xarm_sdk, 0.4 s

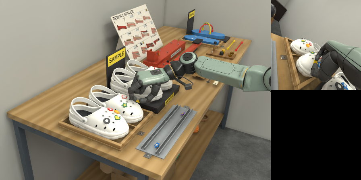R 670 151 56, 38 29 -88, 51 72 46, 5, tips 23 37 129, 25 69 131, 8 53 80, -14 50 72. Base. Camera 76 963 644, 52 -71 -47, -80 -60 2
arm.set_servo_cartesian([669.5, 151.1, 56.1, 152.3, 7.0, 141.1])
arm.set_gripper_position(38)
arm.move_thumb(22.5, 36.8, 129.1)
arm.move_index(24.8, 68.9, 131.2)
arm.move_middle(7.8, 53.3, 80.3)
arm.move_ring(-13.6, 50.3, 71.5)
base.move(0.0, 0.0, 0.0)

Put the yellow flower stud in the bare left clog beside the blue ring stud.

arm.set_servo_cartesian([670.9, 152.5, 52.7, 152.3, 7.0, 141.1])
arm.set_gripper_position(0)
arm.move_thumb(23.0, 40.0, 127.8)
arm.move_index(25.3, 65.4, 129.7)
arm.move_middle(7.8, 53.3, 80.2)
arm.move_ring(-13.6, 50.3, 71.4)
